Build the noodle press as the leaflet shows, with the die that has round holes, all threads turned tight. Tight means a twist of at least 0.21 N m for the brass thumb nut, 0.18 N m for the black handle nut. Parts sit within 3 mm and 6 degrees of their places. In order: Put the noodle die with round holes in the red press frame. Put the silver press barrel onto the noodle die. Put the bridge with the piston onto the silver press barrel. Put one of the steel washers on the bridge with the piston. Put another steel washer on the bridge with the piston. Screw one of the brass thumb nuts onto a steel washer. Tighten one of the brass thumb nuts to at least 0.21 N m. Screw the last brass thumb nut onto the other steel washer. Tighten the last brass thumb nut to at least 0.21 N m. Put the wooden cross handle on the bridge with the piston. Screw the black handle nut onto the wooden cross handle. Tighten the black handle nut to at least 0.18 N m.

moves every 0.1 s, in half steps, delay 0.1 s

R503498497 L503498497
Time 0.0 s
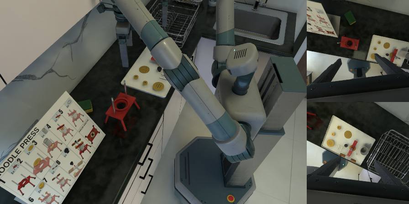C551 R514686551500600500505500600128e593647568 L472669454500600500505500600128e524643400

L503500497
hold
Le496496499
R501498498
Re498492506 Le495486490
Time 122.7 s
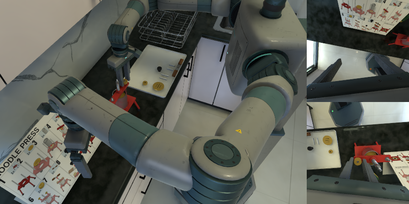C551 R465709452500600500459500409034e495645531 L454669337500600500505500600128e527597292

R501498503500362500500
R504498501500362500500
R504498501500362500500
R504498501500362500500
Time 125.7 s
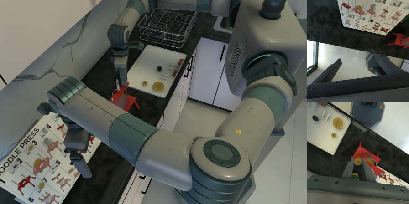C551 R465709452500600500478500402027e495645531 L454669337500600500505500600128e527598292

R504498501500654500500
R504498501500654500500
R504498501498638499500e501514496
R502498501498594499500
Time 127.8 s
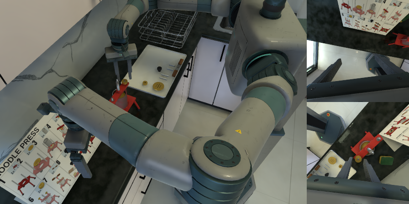C551 R466700453500600500405500470042e495642533 L454669337500600500505500600128e527597292

R518484535500434500500
R522500543500426500500
R530522559500408500500
R539544571500392500500
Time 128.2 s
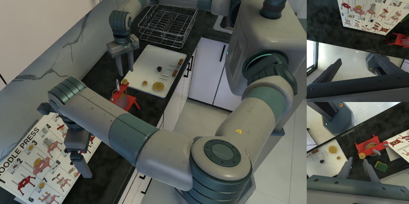C551 R469697459500600500423500436042e498641539 L454669337500600500505500600128e527597292

R545568582500380500500
R545582587500378500500
R545594587501380498500e556536576
R543600582501384498500
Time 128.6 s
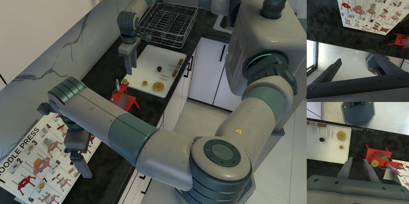C551 R474706470500600500470500405042e504646549 L454669337500600500505500600128e527597292

R541604576500388500500
R540606574500390500500
R540608574500390500500
R537610570500390500500
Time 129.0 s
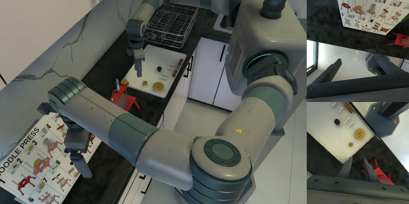C551 R481726484500600500541500409042e516654563 L454669337500600500505500600128e527597292

R535608563500390500500
R531604553500394500500e538522530
R521584539500410500500
R512560524500434500500
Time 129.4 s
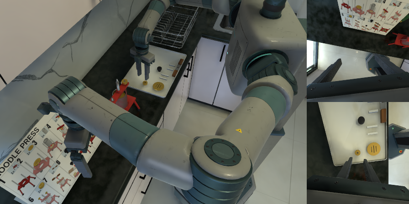C551 R486744494500600500586500450042e523658569 L454669337500600500505500600128e527597292

R506532511500462500500
R505514504500482500500
hold
hold
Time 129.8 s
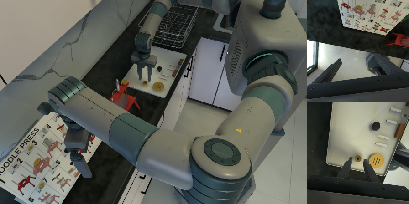C551 R487750496500600500596500471042e524659569 L454669337500600500505500600128e527597292

hold
R502516501
R502532501
R502544501
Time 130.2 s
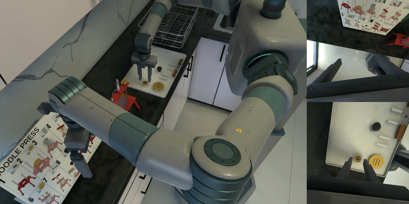C551 R488752496501600501596500471042e524660569 L454669337500600500505500600128e527597292

R500540500
R502526501
hold
R502502501
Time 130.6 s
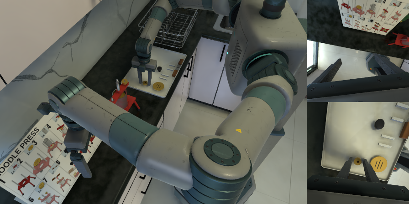C551 R487757496501600501596500471042e524663568 L454669337500600500505500600128e527597292

hold
hold
R502500501499500502496
hold
R502498501500500500496
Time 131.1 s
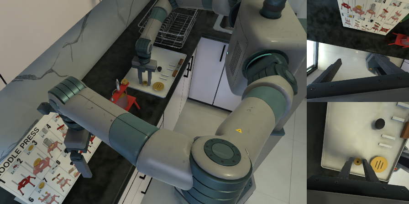C551 R487758496500600500596500471038e524663568 L454669337500600500505500600128e527597292

R502498501500500500496
R502498501500500500496
R502498501500500500496
R502498501500500500496
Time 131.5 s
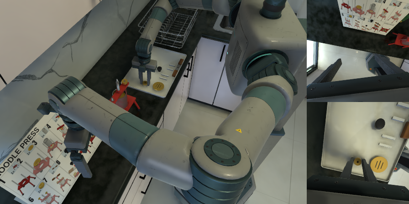C551 R487757496500600500596500471030e524663568 L454669337500600500505500600128e527597292

R502498501500500500496
R502498501500500500496
hold
R502498501500500500496
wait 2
R500480500
R500458496500496500500
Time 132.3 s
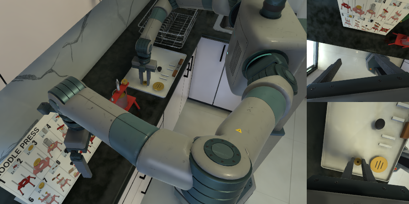C551 R487757496500600500596500471028e524663568 L454669337500600500505500600128e527597292

R493426486500474500500
R486404471500448500500
R473392453500424500500
R460390439500410500500e436430455
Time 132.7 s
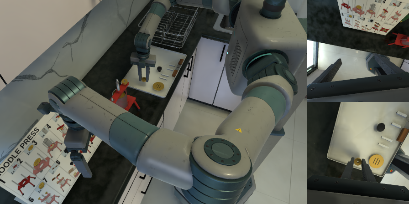C551 R486746494500600500599500487028e522658568 L454669337500600500505500600128e527597292

R445396427500404500500
R433402424501404498500
R426410421501406498500
R421416423500408500500
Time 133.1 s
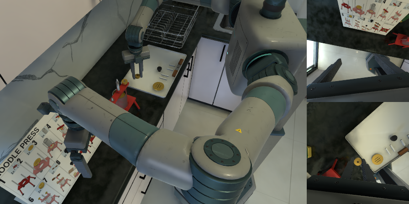C551 R475727480500600500589499546028e509645557 L454669337500600500505500600128e527597292

R417420422499410502500
R413424421499410502500
R409426419499408502500
R411430415499406502500
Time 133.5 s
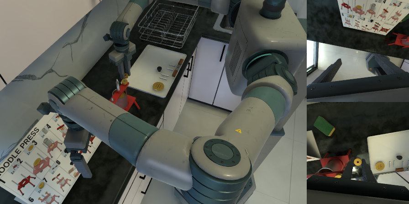C551 R462716469500600500560500580028e501639546 L454669337500600500505500600128e527597292

R415432411499404502500
R424434403499400502500
R442438396499396502500
R465442387499392502500
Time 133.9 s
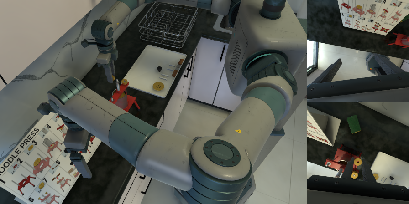C551 R448706453501600500509500600028e493633529 L454669337500600500505500600128e527597292

R498450381499392502500
R525462383501396503500
R542474398499408502500
R549484420499424502500
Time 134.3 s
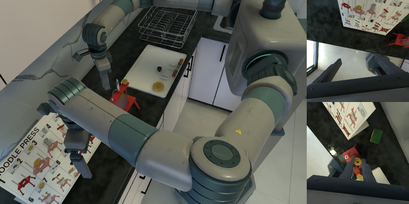C551 R448698432500600500445500584028e488628508 L454669337500600500505500600128e527597292

R539498451498446499500
R527508474498466499500
hold
R507506498
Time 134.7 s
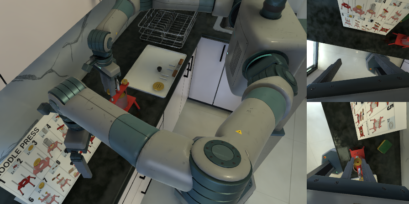C551 R453698425500600500426500567028e488629504 L454669337500600500505500600128e527597292

hold
hold
hold
hold
